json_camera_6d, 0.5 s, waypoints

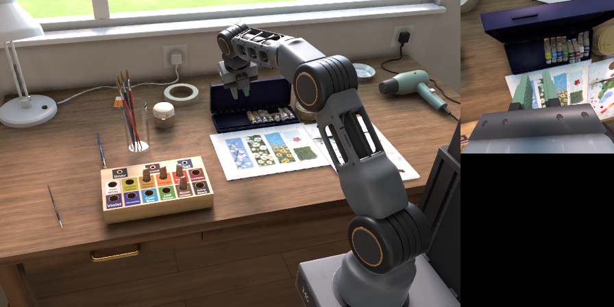R 26 -179 1316, 7 55 83, 95 -28 11, 22. Base. Camera 794, 3 -79 -61
{"arm": {"position": [0.026, -0.179, 1.316], "rotation": [-0.295, -0.783, 0.547, 0.953, -0.284, 0.108], "gripper": 0.022}, "base": [0.000, 0.000, 0.000]}

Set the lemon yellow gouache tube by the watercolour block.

{"arm": {"position": [0.062, -0.146, 1.411], "rotation": [-0.306, -0.726, 0.615, 0.925, -0.381, 0.011], "gripper": 0.022}, "base": [0.000, 0.000, 0.000]}
